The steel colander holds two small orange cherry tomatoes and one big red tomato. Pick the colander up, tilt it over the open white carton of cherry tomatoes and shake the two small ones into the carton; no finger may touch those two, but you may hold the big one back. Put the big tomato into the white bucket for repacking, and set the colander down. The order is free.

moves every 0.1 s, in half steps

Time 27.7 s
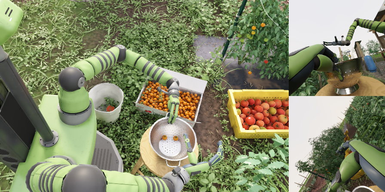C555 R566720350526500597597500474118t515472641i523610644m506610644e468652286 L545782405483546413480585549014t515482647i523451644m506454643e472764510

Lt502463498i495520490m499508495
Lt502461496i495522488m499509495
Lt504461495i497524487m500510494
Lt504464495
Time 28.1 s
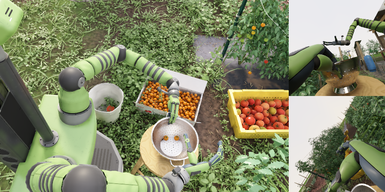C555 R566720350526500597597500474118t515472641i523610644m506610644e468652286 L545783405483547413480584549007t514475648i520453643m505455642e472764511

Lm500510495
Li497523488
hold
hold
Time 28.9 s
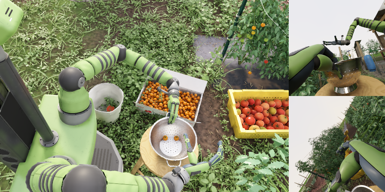C555 R566720350526500597597500474118t515472641i523610644m506610644e468652286 L545782405483547413480584550006t514476647i521453643m506455643e472764511

hold
hold
Li497522489m499510494
hold
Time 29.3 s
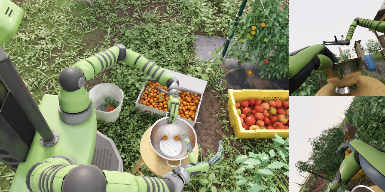C555 R566720350526500597597500474118t515472641i523610644m506610644e468652286 L545782405483547413480584550006t514476647i521453643m506455643e472764511

hold
L498486498
L496470498500498498500
L494444500502494498500
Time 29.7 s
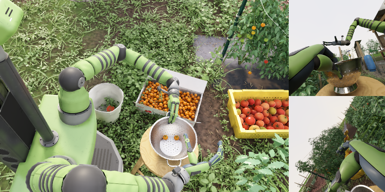C555 R566720350526500597597500474118t515472641i523610644m506610644e468652286 L545780405483547414479584550007t514476647i521453643m506455643e472762511

L490424508504492500500
L482420532504486500500
L475432558504482500500
L467458590504476500500e403470555
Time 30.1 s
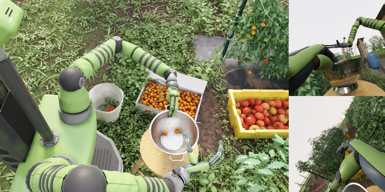C555 R566720350526500597597500474118t515472641i523610644m506610644e468652286 L543768410490551415476582552006t514476647i521453643m506455643e465753518

L464480611502474502500e385480554
L462496625502472502500e373490548
L462500627500472502500
L462502627502472500500
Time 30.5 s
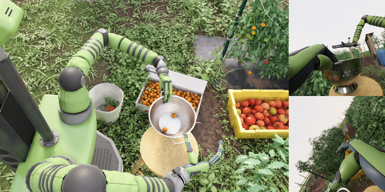C555 R566720350526500597597500474118t515472641i523610644m506610644e468652286 L537767431504554416466580549006t514476647i521453643m506455643e443748527

L462502625502472500500i497521489
L462500623502474500500
L462502623502474502500
L464502625502472502500
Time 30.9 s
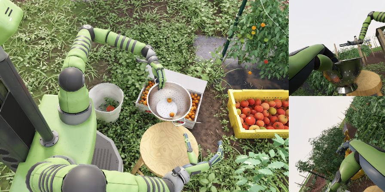C555 R566720350526500597597500474118t515472641i523610644m506610644e468652286 L531767454518556419457578545006t514476647i521453643m506455643e422745530

L464504625502472502500
L464508623502472500500
L464514621504472502500
L466522620506472504500i497520490
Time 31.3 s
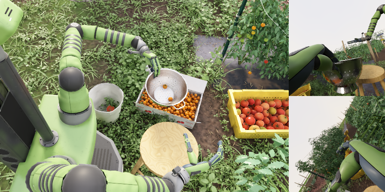C555 R566720350526500597597500474118t515472641i523610644m506610644e468652286 L525770476531558425448577538006t514476647i521453643m506455643e405742529

L466530618508470506500
L468538614508470506500
L470548610510470508500t503463495i500522489
L471556604510472508500
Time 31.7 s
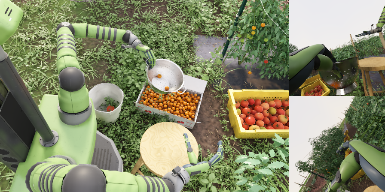C555 R566720350526500597597500474118t515472641i523610644m506610644e468652286 L520777498541564435438572532006t514476647i518453643m505456642e394740527

L473566600512472510500
L475574594512472512500i497520490
L479580588514472514500
L481588580516474516500i495518492
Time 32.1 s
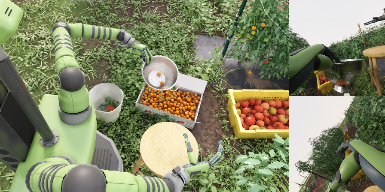C555 R566720350526500597597500474118t515472641i523610644m506610644e468652286 L516791516545573448427564526006t512475647i526454643m506454643e389740526

L485592576516474516500i493515494m499512493
L487598568516476516500t506464496i494517492
L489602562516476518500t506465496i496522489m500511493
L489606558516478518500
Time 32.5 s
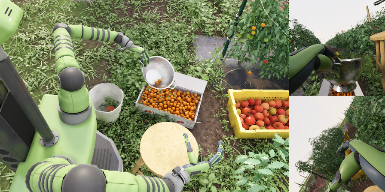C555 R566720350526500597597500474118t515472641i523610644m506610644e468652286 L513810530543582463417553519006t512474647i525452644m505454643e389741526

L491606556518478518500i494520490
L491608554518478518500
L493608554518478520500i498523488
L493608554518478520500t504464495i501525487m499508495
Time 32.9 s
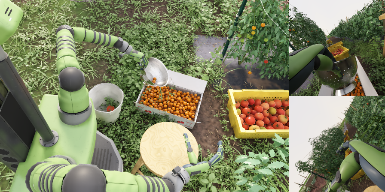C555 R566720350526500597597500474118t515472641i523610644m506610644e468652286 L512831541536590477409540512005t515475647i517452644m506456642e394745527

L495604552516478518500i500524487
L493596550516480516500i497523488m499510494
L495584544514482514500t506464495m500509494
L494560532512486512500
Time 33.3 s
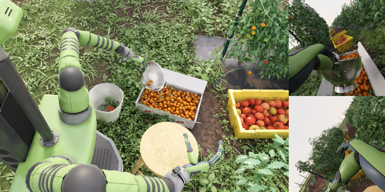C555 R566720350526500597597500474118t515472641i523610644m506610644e468652286 L510850551528596490404528504005t514474647i522452644m505455643e401750527

L498538520508490508500
L498516510
hold
hold
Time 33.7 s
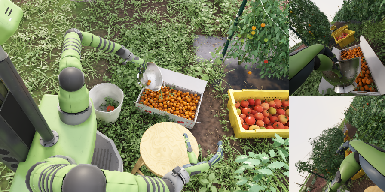C555 R566720350526500597597500474118t515472641i523610644m506610644e468652286 L510856554524597494403524500005t515474647i521452644m505455643e404751528

L498494500502500498500
Lt507464496i496524487
hold
L504494498504500502500
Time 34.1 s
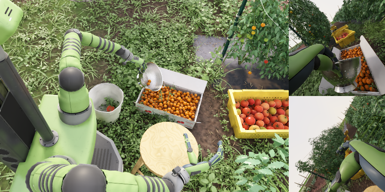C555 R566720350526500597597500474118t515472641i523610644m506610644e468652286 L510856554524597494403524500005t516474647i522452644m505455643e403751528

L510494496504500506500
L520492492506500514500
L528492488508500520500
L538488483512502528500
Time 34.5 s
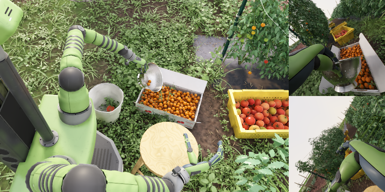C555 R566720350526500597597500474118t515472641i523610644m506610644e468652286 L512856553517599497401517501005t516474648i522452644m505455643e411744530

L546490481512500534500
L552490479515500538500
L556494481515500538500t507464495i495525487
L560496481515500536500e689428449
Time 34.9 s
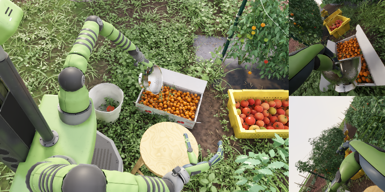C555 R566720350526500597597500474118t515472641i523610644m506610644e468652286 L520856550494600504400494502005t516473648i522452644m505455643e440726529

R498498498 L564500481515500536500e683452433
L568502477515500536500e679470417
L570502475517500536500e673486404
L572498475516500534500t507465495i495526486
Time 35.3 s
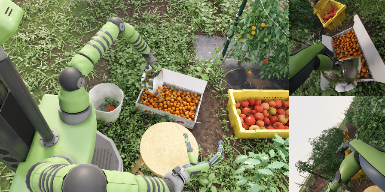C555 R566720350526500597597500474118t515472641i523610644m506610644e468652286 L531857547473595512404472501005t517473648i523452644m505454643e472720516

L572494475514500534500
L570494475514500534500
L570494473515500536500
L566494473514500534500
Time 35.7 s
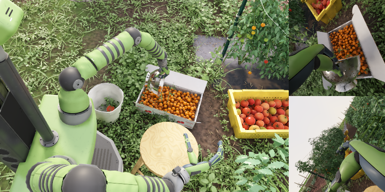C555 R566720350526500597597500474118t515472641i523610644m506610644e468652286 L542856543454587519412453498004t517472648i521451644m505454643e493725500

L562494475512500532500
L550496479512500526500
L538496483508502520500
L514496492506502512500
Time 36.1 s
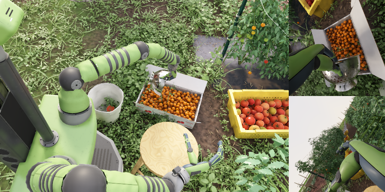C555 R566720350526500597597500474118t515472641i523610644m506610644e467652286 L552856540440576523421439495004t518472648i521451644m505454643e503738488

L486496502
L482496504
L506496496502500502500
hold
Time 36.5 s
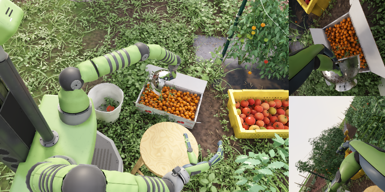C555 R566720350526500597597500474118t515472641i523610644m506610644e467652286 L551856540438575524422438494004t518472648i521451644m505454643e503738488

L496496500
hold
L502494498
L522494490
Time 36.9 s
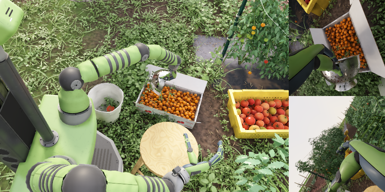C555 R566720350526500597597500474118t515472641i523610644m506610644e468652286 L551856540438575525422437494004t518472648i521451644m505454643e503739488

L522494490502500502500
Lt504466494
hold
hold
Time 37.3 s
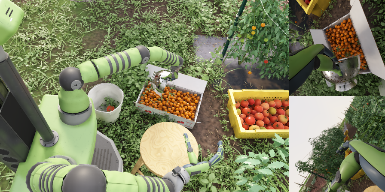C555 R566720350526500597597500474118t515472641i523610644m506610644e468652286 L553856539438574525423437494004t517472648i521451644m505454643e504741486

hold
hold
hold
hold
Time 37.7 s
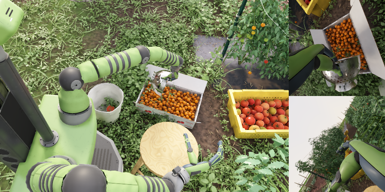C555 R566720350526500597597500474118t515472641i523610644m506610644e468652286 L554856539438574525423437494004t517472648i521451644m505454643e504741486

hold
hold
hold
hold
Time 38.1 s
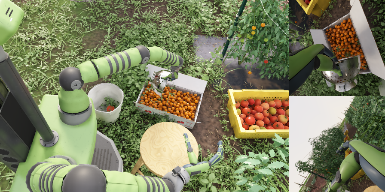C555 R566720350526500597597500474118t515472641i523610644m506610644e468652286 L554856539438574525423437494004t517472647i521451644m505454643e504741486

hold
hold
L492492502500500498500
L484488506498500492500
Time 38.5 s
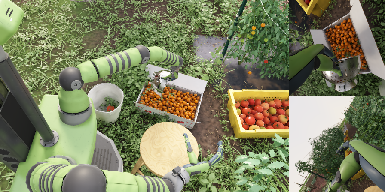C555 R566720350526500597597500474118t515472641i523610644m506610644e468652286 L553856539438575525422437494004t517472647i521451644m505454643e503741486

L466478512496500482500
L450468517492500474500
L432460521490498466500
L424456523485500462500
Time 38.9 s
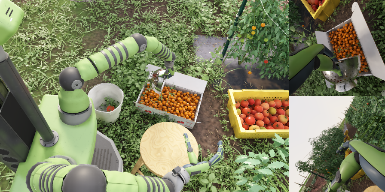C555 R566720350526500597597500474118t515472641i523610644m506610644e468652286 L546852542450584521414449497004t517472647i521451644m505454643e497724495

L418454525485500460500
L418452525485500458500t504466495m500510494
L426452521485500460500e341454604
L432450517485502462500e333474594
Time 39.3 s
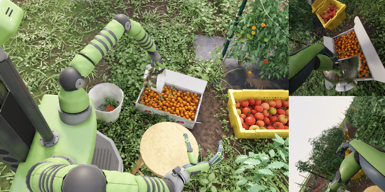C555 R566720350526500597597500474118t515472641i523610644m506610644e468652286 L533845546473595513404472501004t517472648i521451644m506454643e473710514

L440448509483504464500e331490580
L444442503481506464500e329506568
L450434493479508464500e329514554
L454424483479512464500e329520540
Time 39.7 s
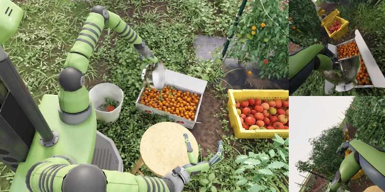C555 R566720350526500597597500474118t515472641i523610644m506610644e468652286 L524836545494600503400494506004t517472648i521451644m506454643e442709526

L460414471477516464500e340522526
L467406458475518464500e358522514
L477400448474522466500e380522506
L487396436474524468500e406514499
